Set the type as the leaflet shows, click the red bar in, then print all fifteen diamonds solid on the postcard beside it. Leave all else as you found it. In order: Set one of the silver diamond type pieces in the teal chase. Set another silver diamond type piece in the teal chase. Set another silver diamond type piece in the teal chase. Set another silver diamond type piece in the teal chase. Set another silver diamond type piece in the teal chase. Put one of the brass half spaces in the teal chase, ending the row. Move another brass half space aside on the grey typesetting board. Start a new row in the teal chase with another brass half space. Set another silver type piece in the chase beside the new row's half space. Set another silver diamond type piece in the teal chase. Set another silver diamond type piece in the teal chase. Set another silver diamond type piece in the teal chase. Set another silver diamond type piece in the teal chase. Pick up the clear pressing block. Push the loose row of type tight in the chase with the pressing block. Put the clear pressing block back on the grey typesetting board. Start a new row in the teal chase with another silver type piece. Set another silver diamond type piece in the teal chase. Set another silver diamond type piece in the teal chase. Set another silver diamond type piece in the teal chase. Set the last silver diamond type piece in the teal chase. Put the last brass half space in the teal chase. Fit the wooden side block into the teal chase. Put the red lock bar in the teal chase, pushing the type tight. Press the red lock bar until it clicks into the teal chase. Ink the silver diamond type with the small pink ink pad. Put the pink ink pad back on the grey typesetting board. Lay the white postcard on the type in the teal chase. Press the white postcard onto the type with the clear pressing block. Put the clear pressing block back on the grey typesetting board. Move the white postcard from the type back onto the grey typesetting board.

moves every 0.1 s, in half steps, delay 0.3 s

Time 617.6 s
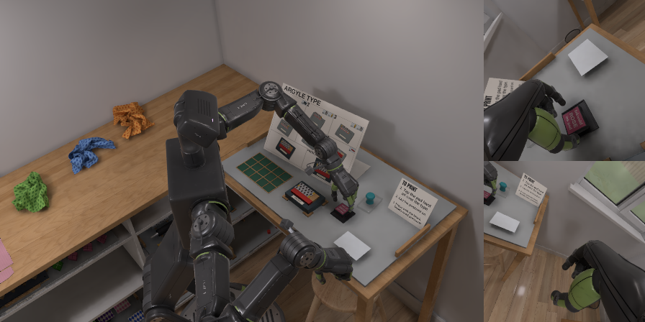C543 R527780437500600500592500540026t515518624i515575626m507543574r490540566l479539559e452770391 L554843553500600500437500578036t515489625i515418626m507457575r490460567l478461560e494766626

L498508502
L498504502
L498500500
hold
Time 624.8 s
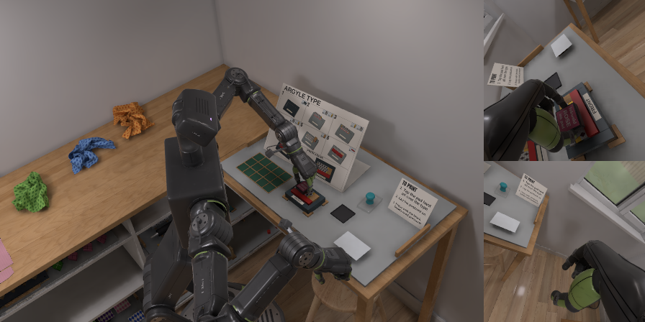C543 R527780437500600500592500540026t515518624i515575626m507543574r490540566l479539559e452770391 L521839577501600500436500577025t514481624i517427625m507455562r489457556l478459551e462763651

L498492502
L496492503
hold
hold
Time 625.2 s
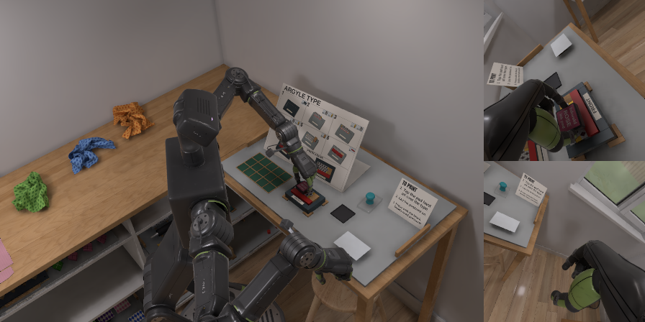C543 R528780437500600500592500540026t515518624i515575626m507543574r490540566l479539559e452770391 L521838577500600500437499577025t514481624i517427625m507455562r489457556l478459551e461763651

hold
L507498503
L513502506e511496494
L511510504e513496494
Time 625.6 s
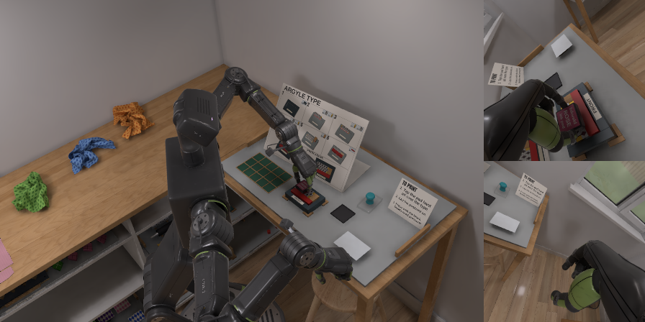C543 R527780437500600500592500540026t515518624i515575626m507543574r490540566l479539559e452770391 L521837577500600500437500577025t514481624i517427625m507455562r489457556l478459551e461763651

L503516504
L498518502
L496520503
hold
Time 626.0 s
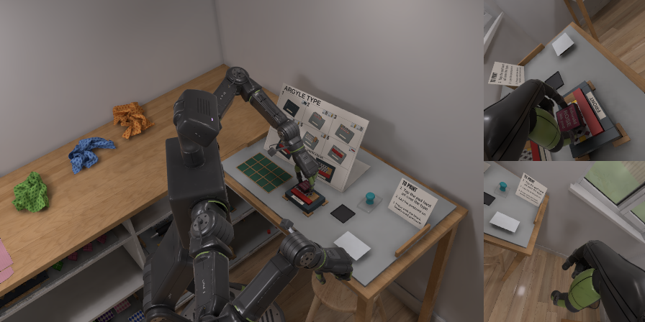C543 R527780437500600500592500540026t515518624i515575626m507543574r490540566l479539559e452770391 L523838578500600500437500577025t514481624i517427625m507455562r489457556l478459551e463762651

hold
L497512505
L497504505
L498498502
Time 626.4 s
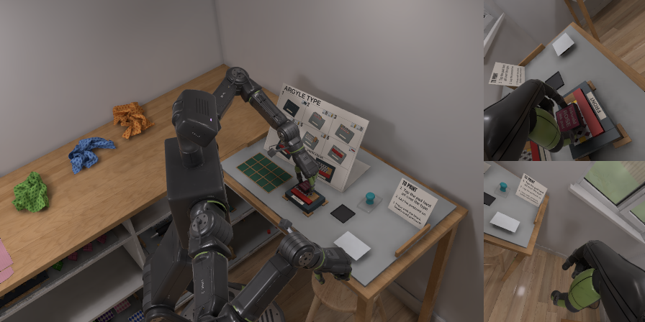C543 R527780437500600500592500540026t515518624i515575626m507543574r490540566l479539559e452770391 L523839578501600500436500577025t514481624i517428625m507455562r489457556l478459551e463762651

L500492500
L510492488
L518496476
L513510481
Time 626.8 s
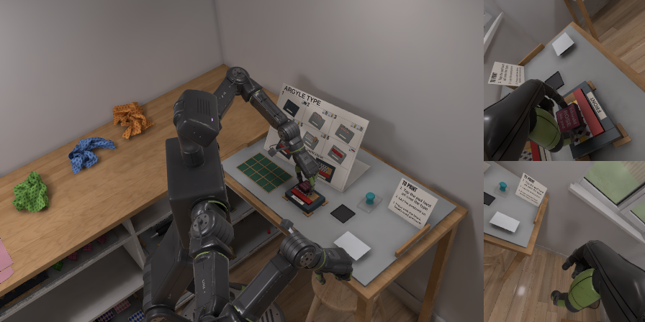C543 R527780437500600500592500540026t515518624i515575626m507543574r490540566l479539559e452770391 L523838578500600500437499577025t514481624i517427625m507455562r489457556l478459551e463762651

L503518493
L498516502
L497520505
hold
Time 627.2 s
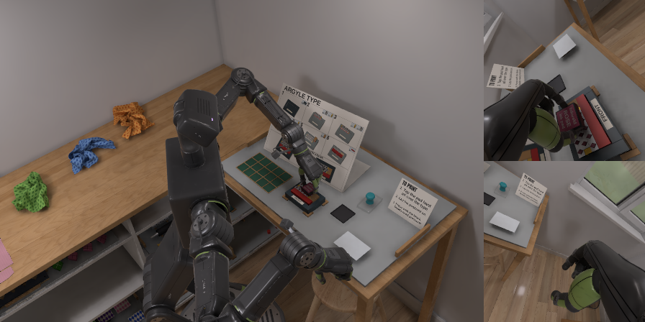C543 R527780437500600500592500540026t515518624i515575626m507543574r490540566l479539559e452770391 L526838574500600500437500577025t514481624i517427625m507455562r489457556l478459551e467762648

hold
L497512505
L497504505
L497498505
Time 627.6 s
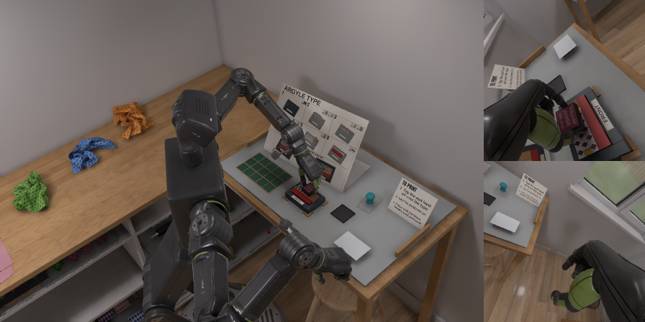C543 R527780437500600500592500540026t515518624i515575626m507543574r490540566l479539559e452770391 L526839574501600500437500577025t514481624i517427625m507455562r489457556l478459551e468763648

L494492503
L489492498
L484496491
L486508492
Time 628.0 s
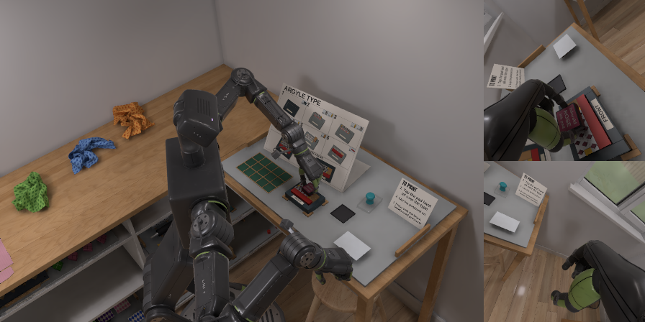C543 R527780437500600500592500540026t515518624i515575626m507543574r490540566l479539559e452770391 L526838574500600500437499577025t514481624i517427625m507455562r489457556l478459551e467762648

L493518497e509502494
L498518500
L496520503
hold
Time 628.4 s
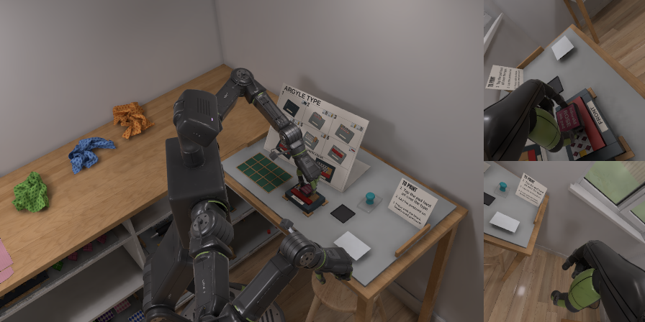C543 R527780437500600500592500540026t515518624i515575626m507543574r490540566l479539559e452770391 L524838573500600500437500577025t514481624i517427625m507455562r489457556l478459551e467762648

hold
L497512505
L497504505
L497498505
L498490502
L506478499
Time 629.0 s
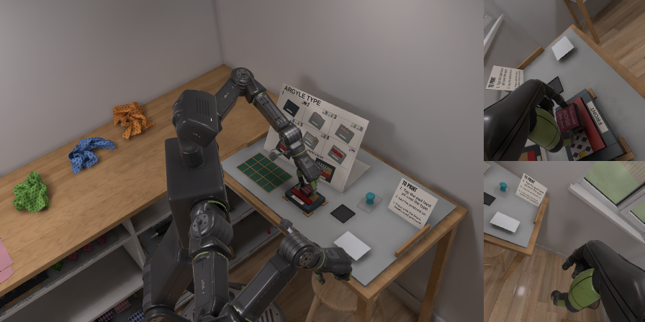C543 R527780437500600500592500540026t515518624i515575626m507543574r490540566l479539559e452770391 L524838573500600500437500577025t513481624i517427625m507455562r489457556l478459551e467762648

L515472495
L531478490
L544486484
L542494484
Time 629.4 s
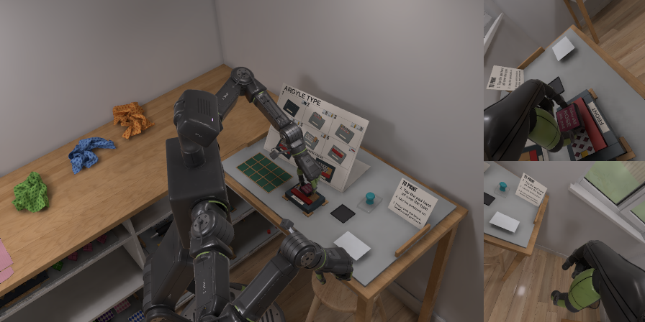C543 R528780437500600500592500540026t515518624i515575626m507543574r490540566l479539559e452770391 L525836573500600500436500577025t514481624i517427625m507455562r489457556l478459551e467761648

L533498490
L518500497
hold
hold
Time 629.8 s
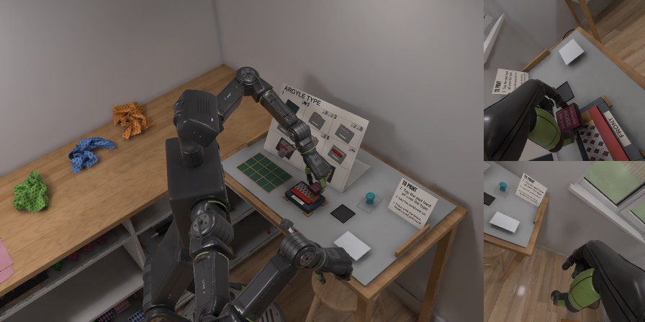C543 R528780437500600500592500540026t515518624i515575626m507543574r490540566l479539559e452770391 L534834569499600500437499577025t514481624i517427625m507455562r489457556l478459551e475760644

hold
L514502489
L530508476
L546518463e553504458
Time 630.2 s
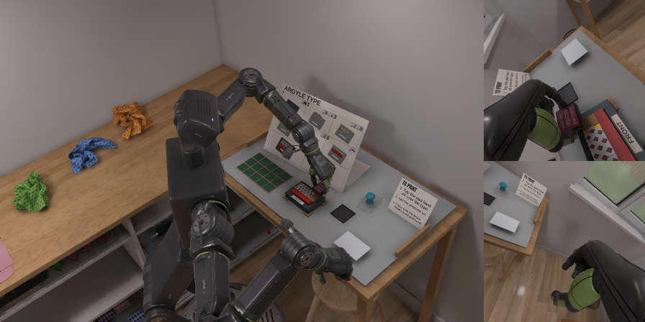C543 R527780437500600500592500540026t515518624i515575626m507543574r490540566l479539559e452770391 L535834569500600500437500577025t514481624i517427625m507455562r489457556l478459551e475760643

L555526455
L555532455
L550534460
L539532468
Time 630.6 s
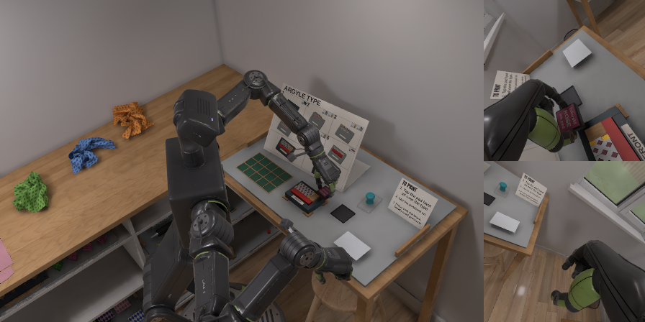C543 R527780437500600500592500540026t515518624i515575626m507543574r490540566l479539559e452770391 L543837563499600500437500577025t514481624i517427625m507455562r489457556l478459551e485762635

L528528477
L514522489
L504514499
L498510502
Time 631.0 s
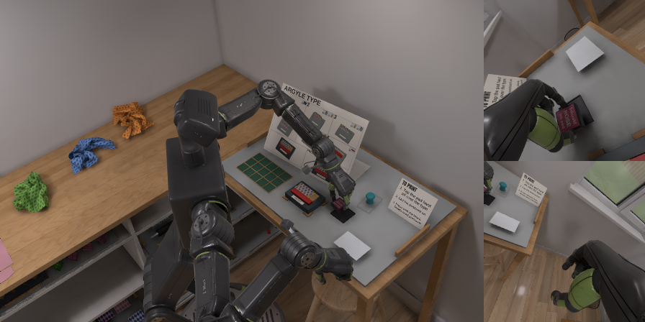C543 R528780437500600500592500540026t515518624i515575626m507543574r490540566l479539559e452770391 L553844555499600500437499577025t514481624i517427625m507455562r489457556l478459551e493766628

L498506502
hold
L498504500t504467490i503532489
Lt501488498i500511498
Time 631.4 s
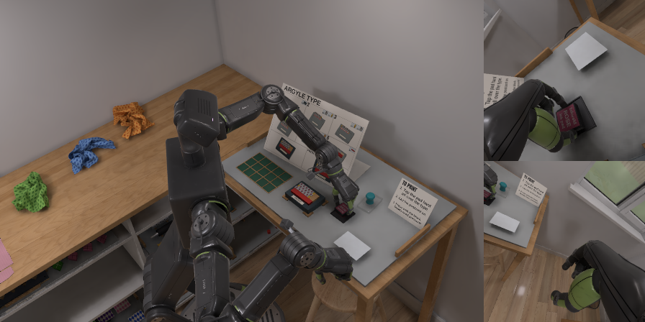C543 R527780437500600500592500540026t515518624i515575626m507543574r490540566l479539559e452770391 L555848554500600500437500577025t514481624i517427625m507455562r489457556l478459551e494769625

Lt500501500i499499500
Lt501503500i497497500
Lt501505500i499495500
Lt501507500i498492500m500501505r500502504l500501504
